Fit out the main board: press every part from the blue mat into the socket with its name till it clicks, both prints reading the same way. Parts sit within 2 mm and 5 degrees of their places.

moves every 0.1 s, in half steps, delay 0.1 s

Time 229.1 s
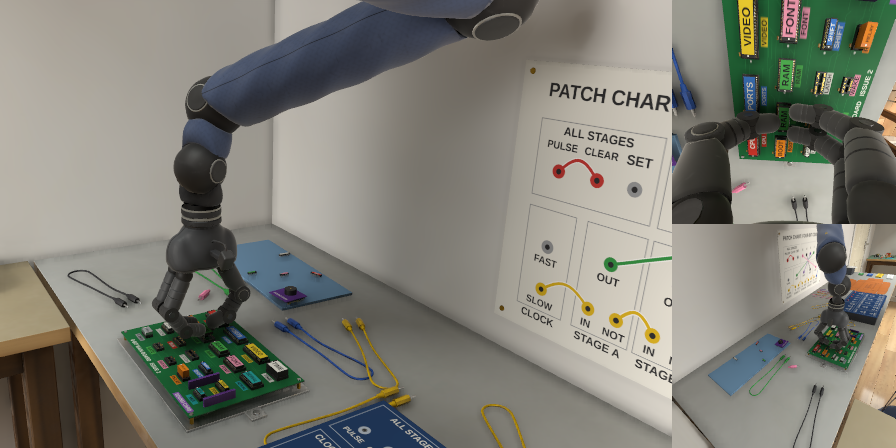C517 R452619483500600500419500441009t500484659i515515660m485515661e542487445

hold
hold
R498498500
R498502500
R498506500
R498508498
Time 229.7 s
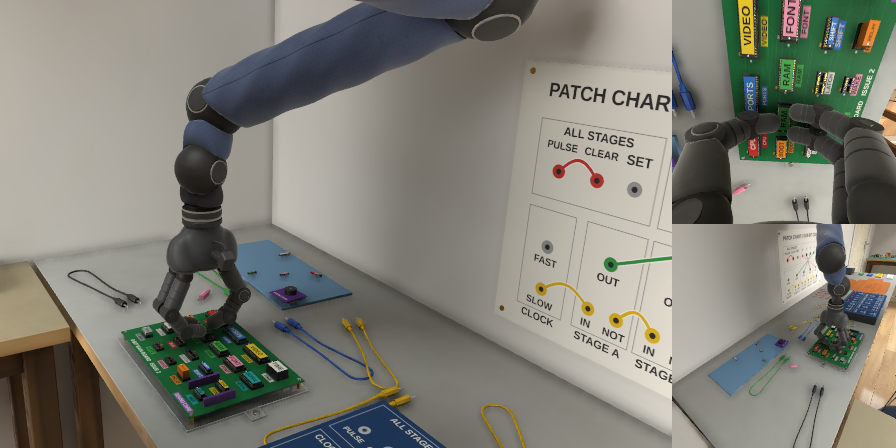C517 R452620483500600500419500441009t500484659i515515660m485515661e542487445

R498508498
R498510498
R498520498
R498526498
R498530498
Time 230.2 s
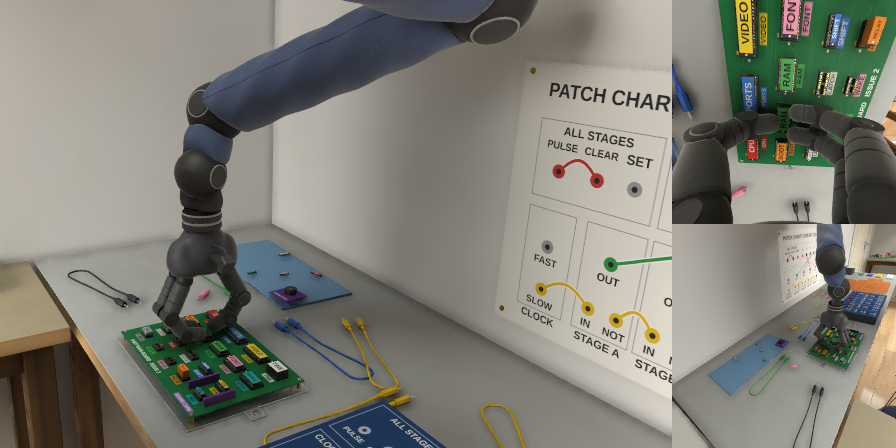C517 R452621483500600500419501441009t500483658i515515659m485515659e541488445

R498534498
hold
hold
R500520498e502504498
R500510498t500508498i500494499m500493499
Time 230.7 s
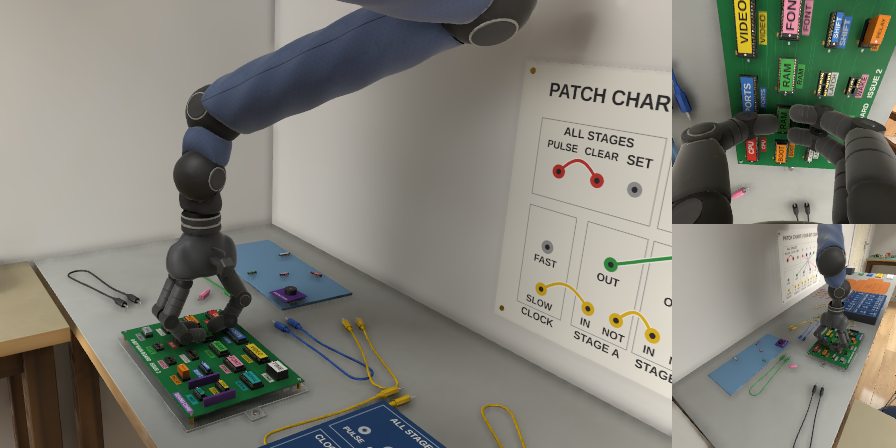C517 R452622483501600501419501441010t500483656i515515658m485515658e541489445

R498500498t500503499i500498499m500497499
R498492498t500499499i500500499m500500499
R498492498
hold
hold
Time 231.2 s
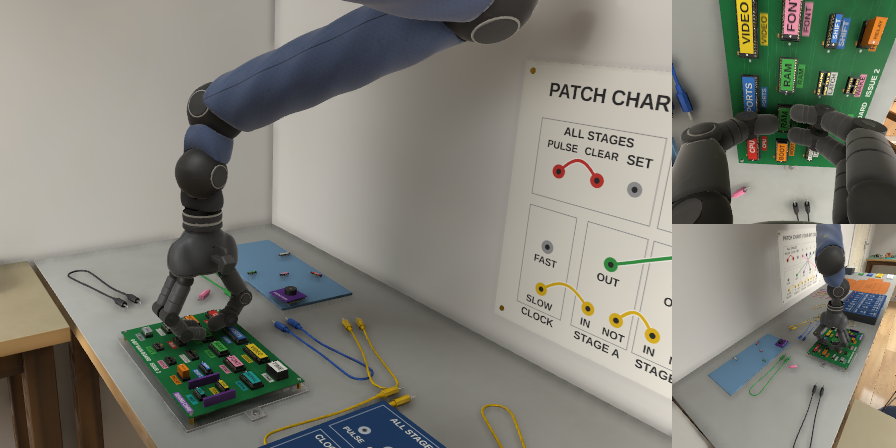C517 R452621483500600500419500441011t500483656i515516658m485516658e541488445

Ri500499500m500499500
R498496498t500500501i500500501m500500501
R498492498t500499502i500501502m500501502
R498486502500502500500i500502502m500502502
R499480518500514500500
